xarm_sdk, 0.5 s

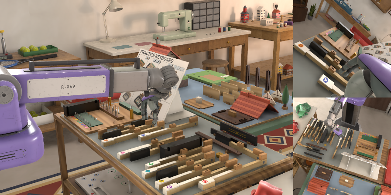R 616 124 107, -1 1 -100, -11 99 1, 52, tips 15 14 122, 24 81 123, 7 81 123, -9 31 78, -18 32 70. Base. Camera -64 -1280 714, 41 86 -31, 90 -44 -4
arm.set_servo_cartesian([615.8, 123.7, 107.4, 179.3, -0.5, -173.8])
arm.set_gripper_position(473)
arm.move_thumb(15.0, 14.0, 122.0)
arm.move_index(23.7, 80.5, 122.9)
arm.move_middle(6.7, 81.0, 123.3)
arm.move_ring(-8.6, 31.4, 78.3)
arm.move_little(-17.8, 32.2, 70.0)
base.move(0.0, 0.0, 0.0)

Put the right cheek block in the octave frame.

arm.set_servo_cartesian([662.1, -11.7, 103.9, 179.8, -0.3, -173.7])
arm.set_gripper_position(471)
arm.move_thumb(15.2, 13.8, 122.0)
arm.move_index(23.6, 80.7, 122.9)
arm.move_middle(6.6, 81.2, 123.3)
arm.move_ring(-8.5, 30.9, 77.4)
arm.move_little(-17.5, 32.5, 70.9)
